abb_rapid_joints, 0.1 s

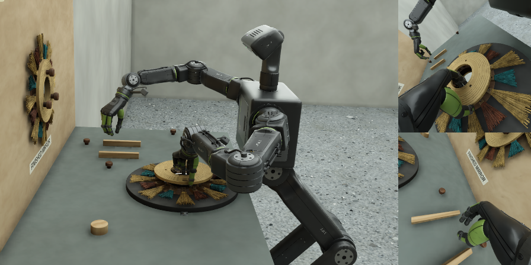R joints 101 53 -106 78 116 -51 -30, 581 -275 932, 0 0 -100, 69 73 0, 20, tips 15 29 124, 24 64 125, 6 65 125, -10 40 66, -22 40 59. L joints 77 69 -83 141 90 -51 -9, 289 121 907, 1 -6 -100, -19 98 -6, 50, tips 15 -14 124, 24 -79 125, 6 -79 125, -10 -43 56, -22 -42 51. Torso joints 363. Base. Camera 382 1677 1580, -7 -95 -31, -100 6 6
T_ROB_R: MoveAbsJ [101.1,52.9,-106.3,77.9,115.7,-50.9,-29.9], vmax, fine, tool0;
T_ROB_R: g_MoveTo 19.8;
T_ROB_R: Set_thumb [14.5,29.5,124.1];
T_ROB_R: Set_index [24.3,63.9,125.0];
T_ROB_R: Set_middle [6.1,64.6,125.1];
T_ROB_R: Set_ring [-9.8,40.3,65.6];
T_ROB_R: Set_little [-21.5,39.5,59.1];
T_ROB_L: MoveAbsJ [77.3,69.1,-82.5,141.1,89.8,-50.9,-9.3], vmax, fine, tool0;
T_ROB_L: g_MoveTo 49.9;
T_ROB_L: Set_thumb [15.0,-14.4,124.4];
T_ROB_L: Set_index [23.5,-79.1,125.4];
T_ROB_L: Set_middle [6.4,-79.4,125.2];
T_ROB_L: Set_ring [-10.3,-42.8,55.6];
T_ROB_L: Set_little [-22.1,-42.2,50.5];
Set_torso [363.2];
Set_base [0.0,0.0,0.0];

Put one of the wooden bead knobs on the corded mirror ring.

T_ROB_R: MoveAbsJ [102.1,48.8,-110.2,69.1,111.4,-46.5,-17.0], vmax, fine, tool0;
T_ROB_R: g_MoveTo 19.6;
T_ROB_R: Set_thumb [14.7,29.8,124.1];
T_ROB_R: Set_index [24.3,64.0,125.0];
T_ROB_R: Set_middle [6.0,64.1,125.7];
T_ROB_R: Set_ring [-9.8,40.5,65.2];
T_ROB_R: Set_little [-20.9,39.7,58.3];
T_ROB_L: MoveAbsJ [76.8,69.2,-82.9,141.0,89.2,-50.3,-9.5], vmax, fine, tool0;
T_ROB_L: g_MoveTo 34.8;
T_ROB_L: Set_thumb [16.7,-44.4,117.5];
T_ROB_L: Set_index [23.2,-64.0,123.2];
T_ROB_L: Set_middle [5.2,-63.3,121.1];
T_ROB_L: Set_ring [-10.4,-43.0,55.3];
T_ROB_L: Set_little [-21.7,-42.1,50.5];
